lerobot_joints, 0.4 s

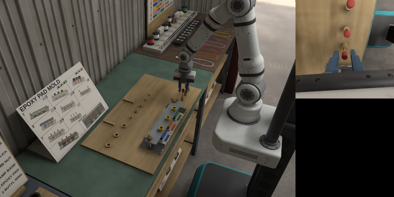R joints 9 13 138 0 30 73, 396 -54 85, -1 0 -100, -99 -13 1, 26. Torso joints 512. Base. Camera 96 1122 986, 31 -71 -63, -92 -40 0
{"j1.pos": 9.2, "j2.pos": 13.2, "j3.pos": 137.6, "j4.pos": 0.0, "j5.pos": 29.6, "j6.pos": 73.1, "grip.pos": 24, "t1.pos": 511.8, "forward.pos": 0.0, "left.pos": 0.0, "turn_left.pos": 0.0}

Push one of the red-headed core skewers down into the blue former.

{"j1.pos": 9.2, "j2.pos": 13.2, "j3.pos": 137.5, "j4.pos": 0.0, "j5.pos": 29.6, "j6.pos": 73.1, "grip.pos": 7, "t1.pos": 511.8, "forward.pos": 0.1, "left.pos": 0.0, "turn_left.pos": 0.0}
